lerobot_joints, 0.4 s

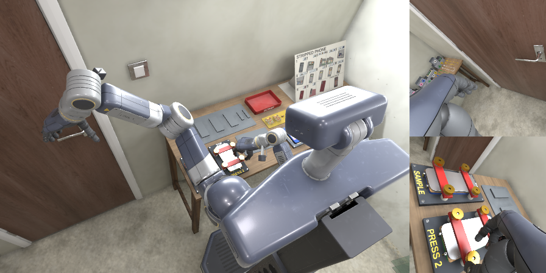R joints 64 -12 -71 123 11 -90 -36, 363 -73 940, 0 0 -100, 74 67 0, 23, tips 15 20 124, 15 73 126, 7 44 74, -10 40 66, -22 39 60. L joints 10 107 44 73 -73 -107 -26, 423 528 1367, 0 0 -100, -59 -80 0, 96, tips 15 12 123, 21 -106 124, 4 -106 125, -13 -107 122, -28 -104 102. Torso joints 657. Base. Camera -95 392 1919, 53 -29 -80, -44 -90 4
{"right_j1.pos": 64.4, "right_j2.pos": -11.7, "right_j3.pos": -71.2, "right_j4.pos": 123.4, "right_j5.pos": 11.1, "right_j6.pos": -89.7, "right_j7.pos": -36.1, "right_grip.pos": 24, "right_thumb_x.pos": 15.3, "right_thumb_y.pos": 20.5, "right_thumb_z.pos": 124.2, "right_index_x.pos": 15.3, "right_index_y.pos": 72.7, "right_index_z.pos": 125.6, "right_middle_x.pos": 6.5, "right_middle_y.pos": 43.9, "right_middle_z.pos": 74.2, "right_ring_x.pos": -10.0, "right_ring_y.pos": 39.9, "right_ring_z.pos": 66.1, "right_little_x.pos": -21.5, "right_little_y.pos": 38.8, "right_little_z.pos": 59.7, "left_j1.pos": 9.6, "left_j2.pos": 107.2, "left_j3.pos": 43.7, "left_j4.pos": 72.5, "left_j5.pos": -73.2, "left_j6.pos": -106.6, "left_j7.pos": -25.7, "left_grip.pos": 100, "left_thumb_x.pos": 15.1, "left_thumb_y.pos": 12.0, "left_thumb_z.pos": 123.1, "left_index_x.pos": 21.1, "left_index_y.pos": -105.7, "left_index_z.pos": 124.2, "left_middle_x.pos": 4.0, "left_middle_y.pos": -106.2, "left_middle_z.pos": 125.3, "left_ring_x.pos": -12.5, "left_ring_y.pos": -106.9, "left_ring_z.pos": 121.5, "left_little_x.pos": -28.1, "left_little_y.pos": -104.4, "left_little_z.pos": 102.2, "t1.pos": 657.2, "forward.pos": 0.0, "left.pos": 0.0, "turn_left.pos": 0.0}

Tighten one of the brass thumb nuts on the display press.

{"right_j1.pos": 65.3, "right_j2.pos": -11.3, "right_j3.pos": -69.0, "right_j4.pos": 122.2, "right_j5.pos": 12.2, "right_j6.pos": -88.7, "right_j7.pos": -37.0, "right_grip.pos": 24, "right_thumb_x.pos": 15.4, "right_thumb_y.pos": 21.1, "right_thumb_z.pos": 124.2, "right_index_x.pos": 15.1, "right_index_y.pos": 72.3, "right_index_z.pos": 125.5, "right_middle_x.pos": 6.5, "right_middle_y.pos": 43.9, "right_middle_z.pos": 74.3, "right_ring_x.pos": -10.1, "right_ring_y.pos": 40.0, "right_ring_z.pos": 65.7, "right_little_x.pos": -21.3, "right_little_y.pos": 38.7, "right_little_z.pos": 59.7, "left_j1.pos": 9.7, "left_j2.pos": 107.2, "left_j3.pos": 43.7, "left_j4.pos": 72.6, "left_j5.pos": -73.2, "left_j6.pos": -106.7, "left_j7.pos": -25.7, "left_grip.pos": 100, "left_thumb_x.pos": 15.1, "left_thumb_y.pos": 12.0, "left_thumb_z.pos": 123.1, "left_index_x.pos": 21.1, "left_index_y.pos": -105.7, "left_index_z.pos": 124.2, "left_middle_x.pos": 4.0, "left_middle_y.pos": -106.2, "left_middle_z.pos": 125.3, "left_ring_x.pos": -12.5, "left_ring_y.pos": -106.9, "left_ring_z.pos": 121.5, "left_little_x.pos": -28.1, "left_little_y.pos": -104.4, "left_little_z.pos": 102.2, "t1.pos": 657.3, "forward.pos": 0.1, "left.pos": -0.1, "turn_left.pos": 0.0}
